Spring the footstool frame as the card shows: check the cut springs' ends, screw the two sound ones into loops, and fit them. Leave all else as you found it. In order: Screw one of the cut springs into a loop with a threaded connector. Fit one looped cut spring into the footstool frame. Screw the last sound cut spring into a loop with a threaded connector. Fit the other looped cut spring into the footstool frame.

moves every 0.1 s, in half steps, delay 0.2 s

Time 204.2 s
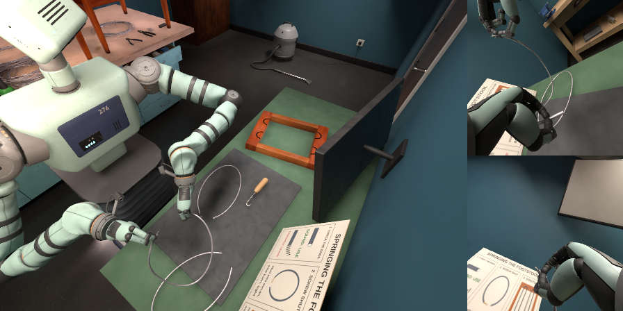C549 R453633302585552491543422455000t515532591i516543592m506538552e343663296 L463667336505600496492505600000t515469591i516456593m506462552e496619425

R505488505504500501500 L511488497494494507500
R510480509506498501500 L522480495490486514500
R514476510508496502500e531492483 L526476496489482518500
R514476510508496502500 L526476494488482518500
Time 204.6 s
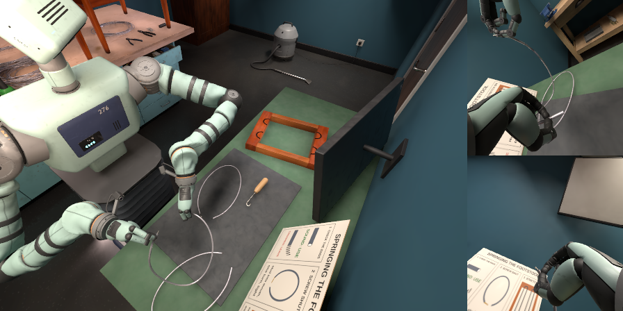C549 R454632303585553491543423453000t515532591i516543592m506538552e345663296 L464666335503600494490506599000t515469591i516456593m506462552e496619426

R514478510508496502500 L526478494488484516500
R512478509508496502500 L526478494486484515500
R512476509508496502500 L524476494484482515500
R512476509506496501500 L524476495485482513500
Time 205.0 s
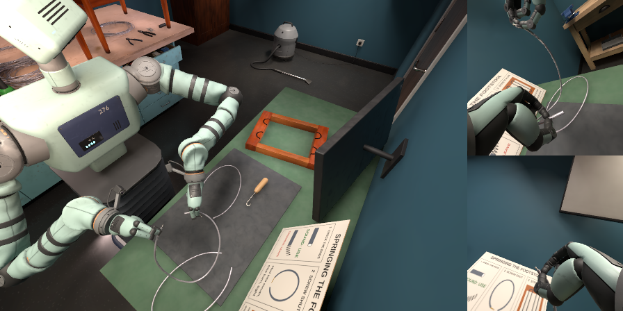C549 R457628305584554497546427450000t515532591i516543592m506538552e352662293 L469662333491599485476512596000t515469591i516456593m506462552e497619431

R512478509506496501500 L524478495485482513500
R510478509508496502500 L524478494485482513500
R510478509508498502500 L524480494485482511500
R510478509506498501500 L522478495484482508500
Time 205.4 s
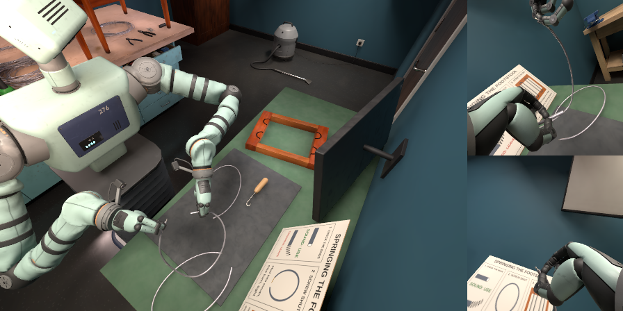C549 R461623307583556503549430448000t515532591i516543592m506538552e359661292 L475657331483595472461520590000t515469591i516456593m506462552e496621435

R510478509506496501500 L520478495482482508500
R508478508506496501500 L520478493482480506500
R508478508506496501500 L520478493483480504500t502485491i504515489
R509478506506496501500 L520480493481480502500t502482489i504517487
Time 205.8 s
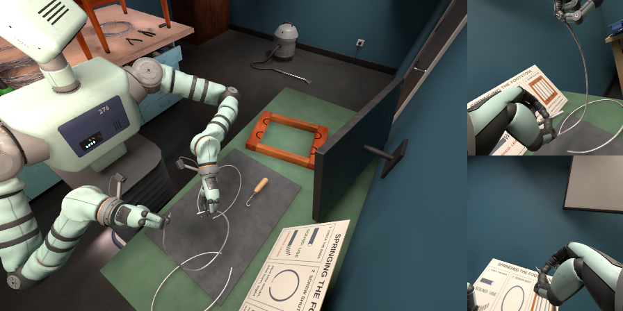C549 R463619308582556508551434445000t515532591i516543592m506538552e366659292 L481652329481589458447527581000t515469591i516456593m506462552e495625439

R507480504506498501500e525486490 L518480492482480500500t503480487i505518485
R505478505506498501500e523486491 L516480492484480498500t503478485i505520483
R505480505505498503500 L515480489484478496500t504476482i506521480
R503480503503498503500t499511495i503487489 L514480491483478494500i506522479
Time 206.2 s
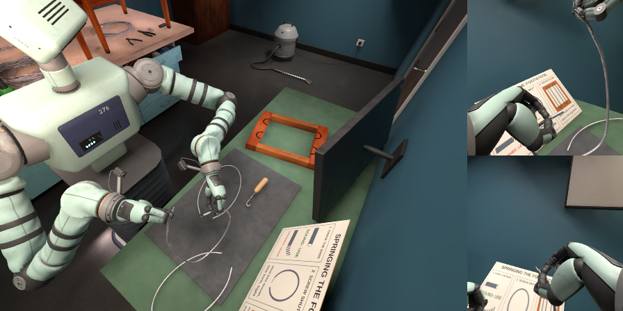C549 R466615310581557513553437443000t515532591i516543592m506538552e372657290 L486648327486582444435535567000t515469591i516457592m506462552e492632439

R503482503504498501500 L514482491483478492500
R503482505504498501500 L513484491486478490500
R501484502503498503500 L511484490486480488500
R501484502503498503500 L508486492486480488500e479530478
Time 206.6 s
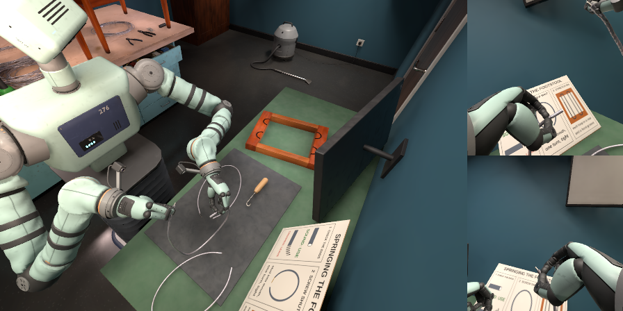C549 R467611311580558516555440442000t515532591i516543592m506538552e376655290 L490644324500575433427545551000t515469591i516457592m506462552e487640437

R501484502503498503500 L508486492486480488500
R501486502 L510486492486480488500
R500490502502498500500 L505490495492488492500
hold
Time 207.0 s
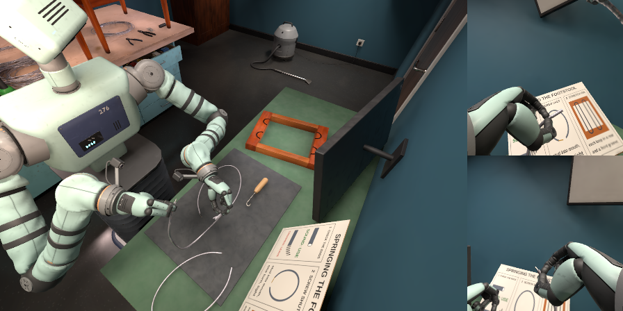C549 R468609311578559519558443441000t515532591i516543592m506538552e380653289 L493641322516567427424556534000t515469591i516456592m506462552e482647432

Lt503479485i505520483
Lt502483489i504517487m500500499
Lt501487493i503513491
hold
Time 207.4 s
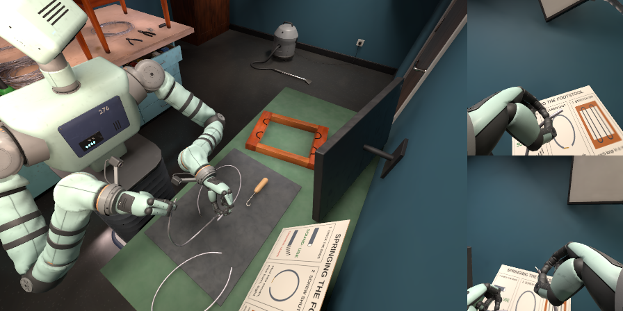C549 R468608311578559520558444441000t515532591i516543592m506538552e381652289 L495640321522564426425559528000t515469591i516456592m506462552e480649430

hold
Lm500500501
hold
hold
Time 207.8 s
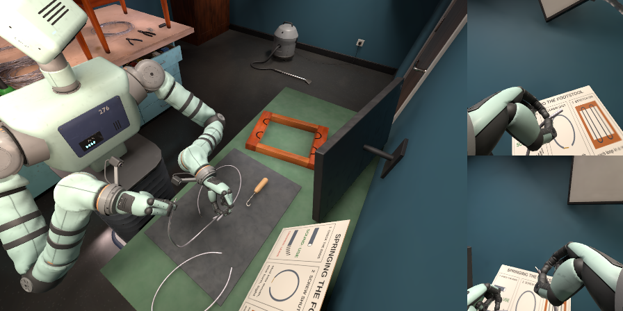C549 R468608311578559520558444441000t515532591i516543592m506538552e381652289 L495640321522563426425559528000t515469591i516456593m506462551e480649430

R498498501497502497500 L499494504503502503500
R498498501493506494500 L497490505512508509500
R498498501494508492500 L495488505517512514500
R496500501494508492500 L495488505517512514500t501486492i503514490
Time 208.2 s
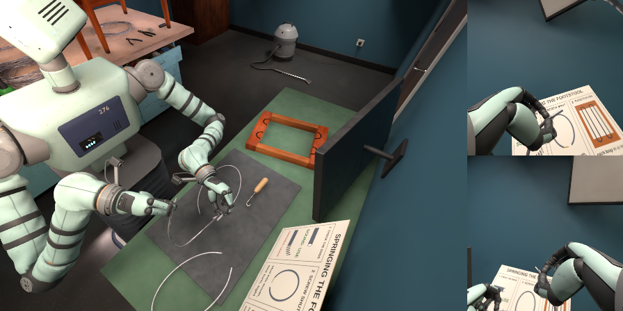C549 R468608311578559519557443441000t515532591i516543592m506538552e381652289 L495640321521564427424558529000t515469591i516456593m506462552e480649430

R496500499491508494500 L495486505517512514500t502483490i504516488
R496500499492508492500 L495488505517512514500t502481487i504518485
R496500499492508492500 L495488505517510514500t503479485i505519483e527458498
R496500501492508492500 L497486505517510514500t503480486i505519484
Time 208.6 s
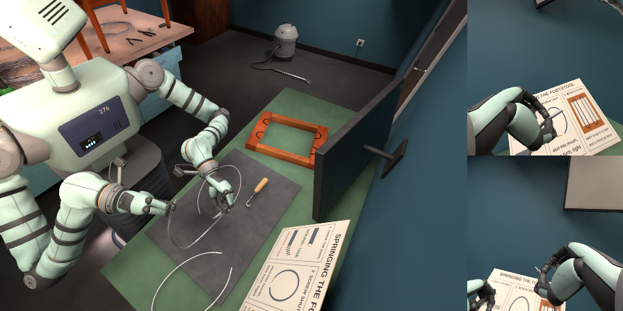C549 R468608311583555511550437441000t515532591i516543592m506538552e380655291 L493638322507575434422545543000t515469591i516456593m506462552e486642430

R498500501492508492500 L497488505519512515500t503479486
R498500501492506492500 L495488505519512515500t503477484i505521482
R496500499492506492500 L495486505517510516500t504476481i506522479
R496500499492508492500 L495486505517510516500t503477483i505521481
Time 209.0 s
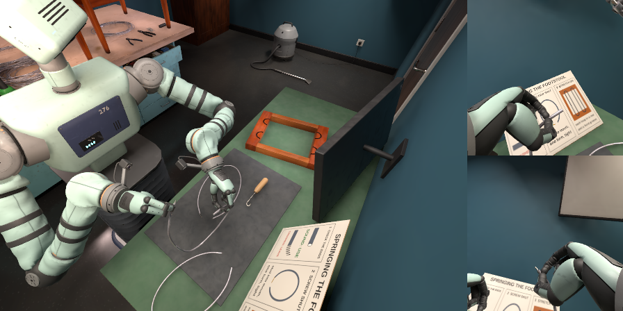C549 R468609310586550503543430443000t515532591i516543592m506538552e378657293 L492637324493583445422529555000t515469591i516457592m506462552e491633429

R496498499492508492500 L494488507519512515500t503479486i505519484
R496500499492506492500 L494490507519512515500t502483489i504516487m500500499
R498500501493504494500 L495490503512508511500t502487492i503513491
R498498501 L498492501505502503500
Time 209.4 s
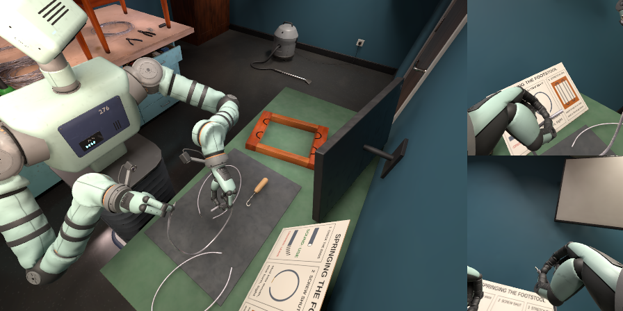C549 R467609310589545495535424445000t515532591i516543592m506538552e376659294 L491635325478588458424512564000t515469591i516457592m506462552e494625428

L498496501502500500500
Lm500500501
hold
hold
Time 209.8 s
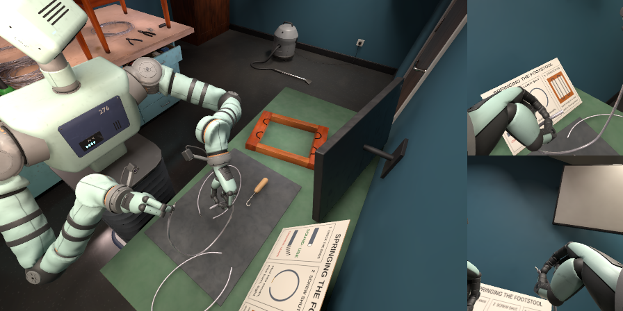C549 R467609309590542492532421447000t515532591i516543592m506538552e374659295 L490634326472589464426504567000t515469591i516456593m506462551e496622427

hold
R500496500499504498500 L493496504497508487500
R502496499497508497500 L487496509492516475500
R504498499495510497500 L485498511490520473500
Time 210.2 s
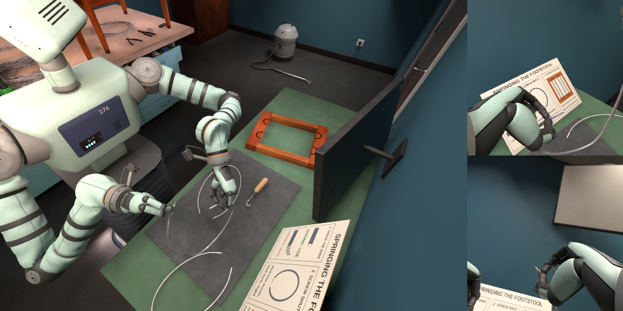C549 R468609309590542491531421447000t515532591i516543592m506538552e375660295 L490634326473589464427505568000t515469591i516456593m506462552e495622427

R502498499495510497500e507500504 L485498511492520473500
R502498499495508497500 L485500511492518473500
R502498499495508497500 L485500511492518473500
R500498498495508497500 L485500511492518473500
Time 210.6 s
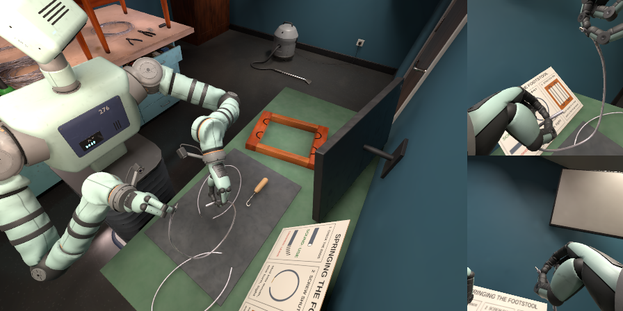C549 R469609309590540484526419448000t515532591i516543592m506538552e376660296 L488634327485591461439522576000t515469591i516456593m506462552e495625431

R500498498495508497500 L485500511492518473500
R500500498495508497500 L487502513492520473500
R499500498495508497500 L487504513492518473500
R499498498495508497500 L485504511492518473500t501487493
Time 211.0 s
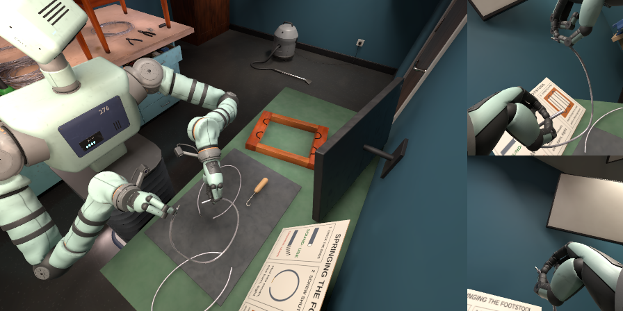C549 R469609308590537477521416449000t515532591i516543592m506538552e377661298 L485635329498590457456538581000t515469591i516456593m506462552e493628435

R499498498495508495500 L487504511492518473500
R498500500497508495500 L488504514493518471500
R498500500497506497500 L487504513493518471500
R496498499495506497500 L487506513494516472500
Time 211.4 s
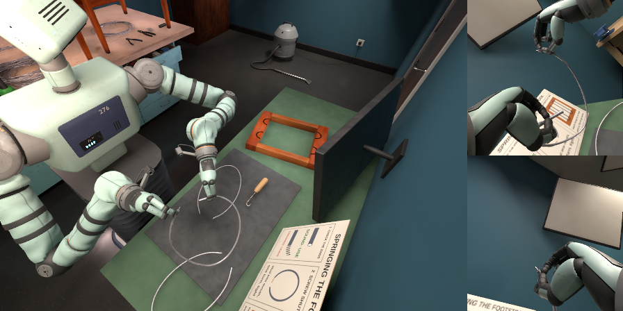C549 R470610307590533470515414452000t515532591i516543592m506538552e377662299 L483636332510586451477550583000t515469591i516456593m506462552e492631441

R496500499495506497500 L488506514494516472500
R497500497495506495500 L490506514493516471500
R495500497495506495500 L491506512493518471500
R495500497495504497500 L491508512494518472500
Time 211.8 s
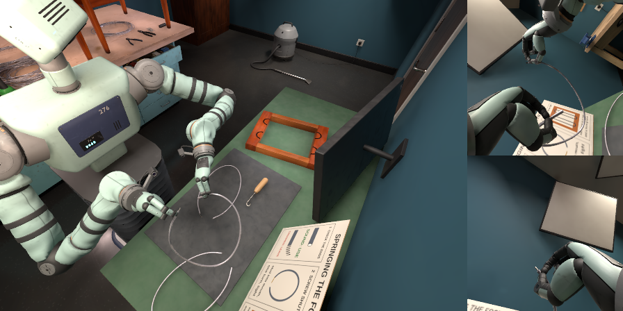C549 R470610306589529465511412454000t515532591i516543592m506538552e377662300 L481637335522580445500557582000t515469591i516456593m506462552e490632447

R497500497495504497500 L490508514494516472500
R495500497495506497500 L490510514493514471500
R494502499495504497500 L490510514493516471500
R494502499495504495500 L492508515494516472500
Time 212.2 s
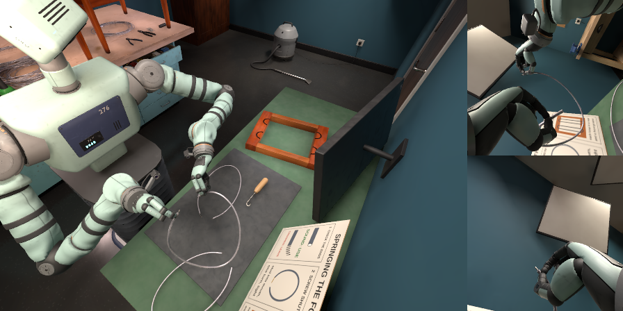C549 R469611305588525460506410457000t515532591i516543592m506538552e376663300 L480639337532571437524558578000t515469591i516456593m506462552e489631454

R495500497495504495500 L495508513495516470500
R495500497495504497500 L497510514495514470500
R495502497495504497500e498496493 L497510514495514470500
R495502497495504495500 L494508515495516470500
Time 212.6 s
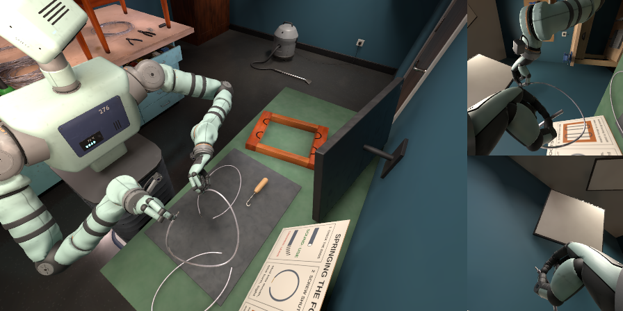C549 R468611305588520456502408461000t515532591i516543592m506538552e375663300 L479641340538560430546554571000t515469591i516456593m506462552e488630459

R497500497495504495500 L494508515495516470500
R497500497495504497500 L499508514494514472500
R495502497495504497500 L501510515494514472500
R495502497495502497500 L501510515495516470500
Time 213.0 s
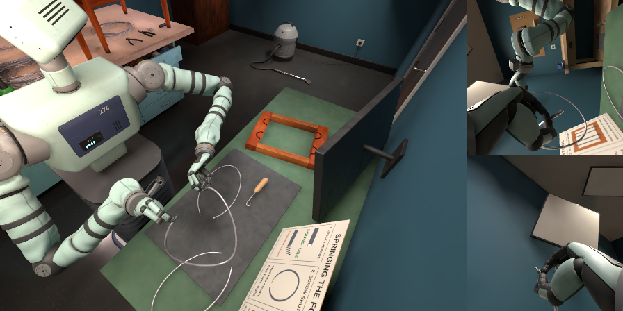C549 R468612304587516453497407464000t515532591i516543592m506538552e374663299 L479644343542547423565543562000t515469591i516456593m506462552e487627463

R495502497495502497500 L501508513495516470500
R495502497493504494500 L501506513495514470500
R495500497493502494500 L501508513495514470500
R495500497495502497500 L503508513495514470500
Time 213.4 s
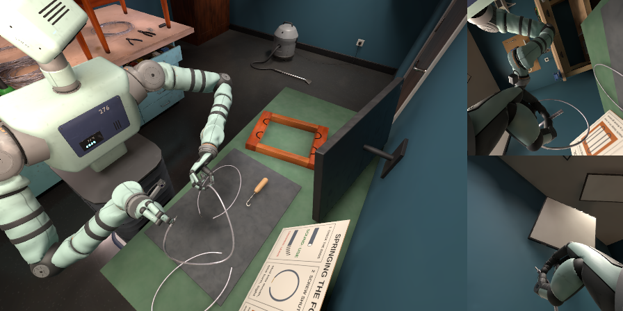C549 R467613303586511450494405468000t515532591i516543592m506538552e372663299 L479646346542534416580529552000t515469591i516456593m506462552e487625467

R495502497495502497500 L505504514495516470500
R497502497493502494500 L507504512495516470500
R497500495493502494500 L505504512495514470500
R497502495495502497500 L507504512495514470500
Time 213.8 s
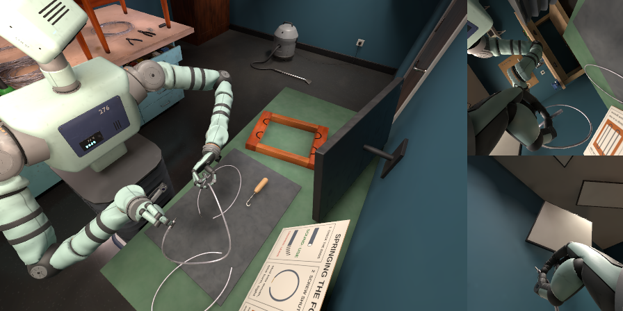C549 R467614302585506448490404473000t515532591i516543592m506538552e371663298 L480647349538521410590511541000t515469591i516456593m506462552e486623469

R495502497495502497500 L507504512497516470500
R495500497493502494500 L508504510497516470500
R497500495493502496500 L508502510495516470500
R497502495495502497500 L510502511494516472500
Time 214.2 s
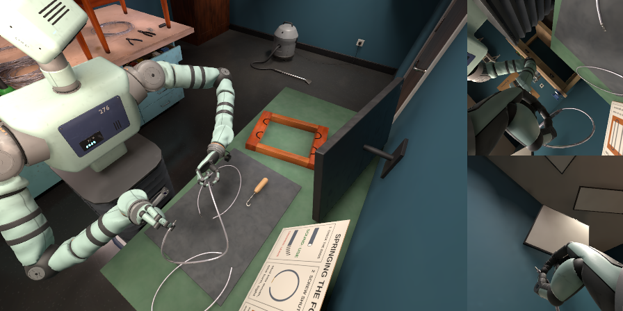C549 R467614301585501447487403478000t515532591i516543592m506538552e370662297 L482649352531510405595490530000t515469591i516456593m506462552e486621470

R497502497495502495500 L510500509494516472500
R497502497493502494500 L511498507495516470500
R497500495493500496500 L511498507495516470500
R497500495493500496500 L511498507494516472500
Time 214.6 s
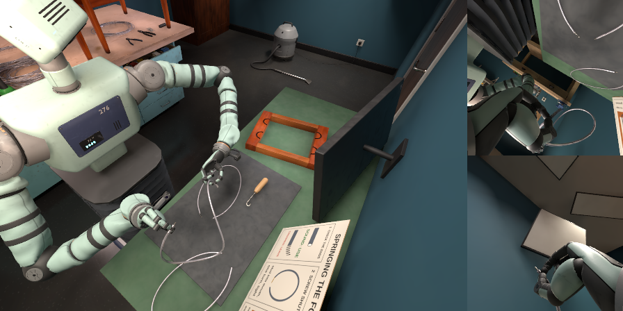C549 R466615301584495446483403482000t515532591i516543592m506538552e370662296 L484650354520500402593470519000t515469591i516456593m506462552e487619470

R497502497493500496500 L511496507494516472500
R497502497493500496500 L511494507494516472500
R497500497493500494500 L511494507494516472500
R497500495493500494500 L511494505494518472500
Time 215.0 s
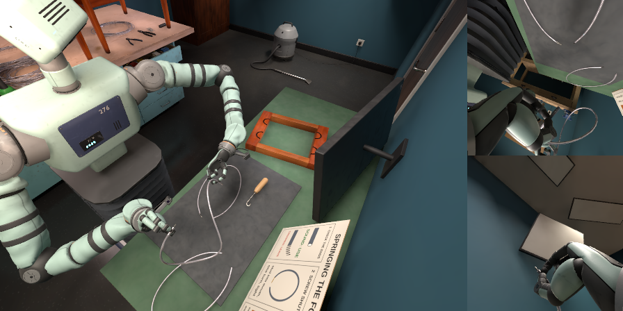C549 R466616300583489446480403488000t515532591i516543592m506538552e369661295 L487649356506493400586450509000t515469591i516456593m506462552e488617469

R497500495493500496500 L512494503494518472500
R497502497493500496500 L510492502493518471500
R497502497493500496500 L510490502494518472500
R497500497493500496500 L510488500494518472500
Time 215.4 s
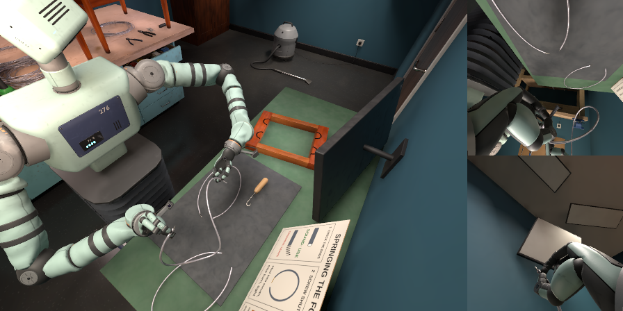C549 R466616299583483447476403493000t515532591i516543593m506538552e368660293 L489649357491489401574432501000t515469591i516456593m506462552e489616468

R497500497493500496500 L508488500494518472500
R499500498493500496500 L508488500494518472500
R499500498493500494500 L509488498494520474500
R497500497493498496500 L509488498492520473500
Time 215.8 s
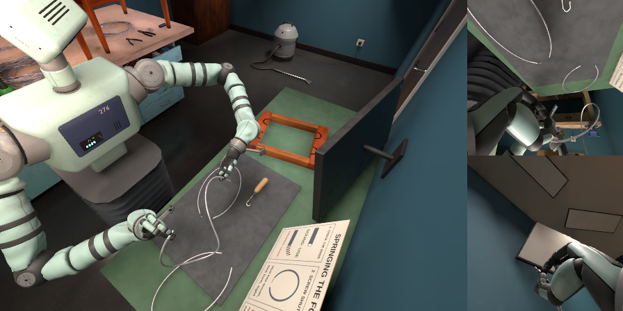C549 R466617298582478448474404499000t515532591i516543593m506538552e368660292 L492647357474488404557418495000t515469591i516456593m506462552e491613465

R497500497493498496500 L507486498492520473500
R497500497493500496500 L505486497494520474500
R496500499493500496500 L503486495495518476500
Rt500510495i503486488 L501490496497512485500
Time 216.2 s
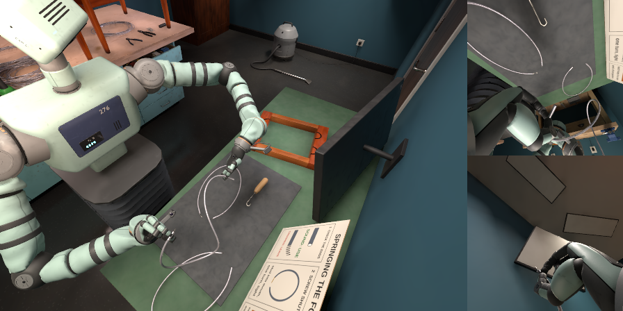C549 R466618298582472450470405504000t515532591i516543593m506538552e368659291 L494645357457490410538408492000t515469591i516456593m506462552e493612462

L498494500
hold
hold
hold
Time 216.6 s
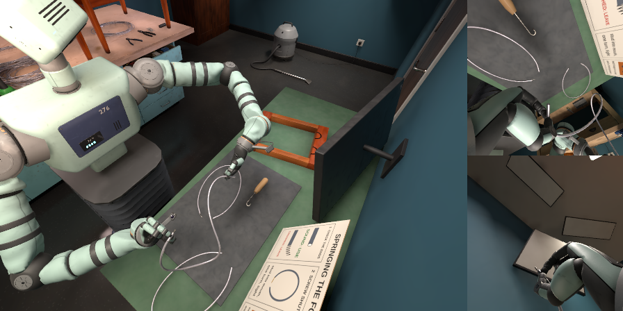C549 R466618298581469451469405507000t515532591i516543592m506538552e368658291 L494644357448494415526404491000t515469591i516456593m506462552e494610460

hold
hold
R497498497 L496496499
Re503494495
